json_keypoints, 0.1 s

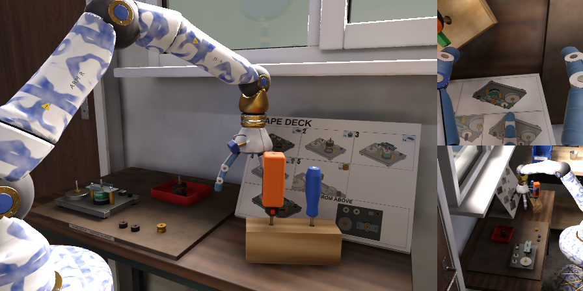R 575 -12 115, -1 0 -100, 21 98 0, 142, tips 0 -82 146, 71 41 147, -71 41 146. Base. Camera 45 -561 377, 60 77 -20, 79 -62 -1
{"arm": {"points": [576.2, -12.6, 235.4, 558.3, -91.6, 115.4, 592.1, 66.9, 115.4], "thumb": [0.0, -81.7, 146.1], "index": [70.9, 41.0, 146.7], "middle": [-71.3, 41.2, 146.4]}, "base": [0.0, 0.0, 0.000]}

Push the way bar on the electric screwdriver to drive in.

{"arm": {"points": [566.9, -21.5, 233.9, 549.4, -100.7, 113.9, 583.3, 57.8, 113.8], "thumb": [0.0, -82.5, 146.6], "index": [71.2, 40.6, 146.2], "middle": [-71.2, 41.2, 146.5]}}
